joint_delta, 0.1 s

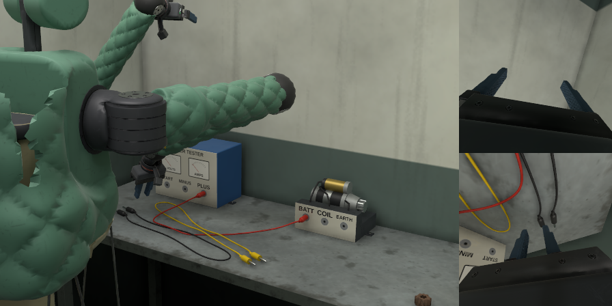R joints 91 23 -117 101 -111 39 -148, 767 91 87, 25 39 -89, -85 53 0, 30. L joints 69 7 -36 110 5 -102 37, 848 -17 676, 95 -2 -31, 2 100 0, 110. Torso joints 827. Base. Camera -1236 -912 867, 91 31 -28, 32 -95 0

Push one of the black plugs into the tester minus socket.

R494478501480522491462500 L499500500500500500500500 T499 B500500500
